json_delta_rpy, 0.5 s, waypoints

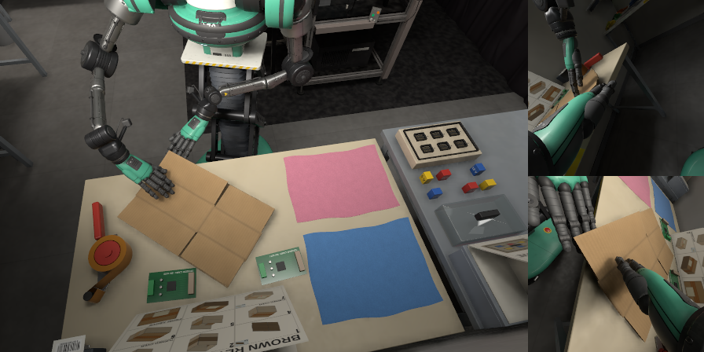R 459 -205 829, 9 -23 -97, 15 97 -21, 31, tips 56 104 74, 27 144 96, 4 155 100, -18 145 97, -39 121 88. L 263 -100 793, 13 -9 -99, -82 55 -16, 28, tips 56 -104 74, 27 -144 97, 5 -151 105, -18 -143 100, -39 -121 88. Base. Camera 898 269 1711, -51 -7 -86, -14 99 0

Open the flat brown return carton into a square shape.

{"right": {"position": {"x": -4.7, "y": -3.7, "z": -13.1}, "rotation": {"roll": -4.3, "pitch": 0.8, "yaw": 0.4}, "grip": 0.16, "thumb": {"thumb_x": 0.0, "thumb_y": 0.3, "thumb_z": 0.2}, "index": {"index_x": -0.2, "index_y": -0.8, "index_z": 1.2}, "middle": {"middle_x": 7.4, "middle_y": -16.9, "middle_z": 15.9}, "little": {"little_x": -0.4, "little_y": 2.2, "little_z": -3.2}}, "left": {"position": {"x": 4.6, "y": -1.3, "z": 9.5}, "rotation": {"roll": -0.4, "pitch": -1.5, "yaw": 0.0}, "thumb": {"thumb_x": -0.5, "thumb_y": 0.6, "thumb_z": 0.2}, "index": {"index_x": -0.2, "index_y": 0.2, "index_z": 0.4}, "middle": {"middle_x": 0.0, "middle_y": -3.3, "middle_z": -4.7}, "ring": {"ring_x": -0.7, "ring_y": -10.0, "ring_z": -14.3}, "little": {"little_x": -0.4, "little_y": -1.6, "little_z": -2.6}}}
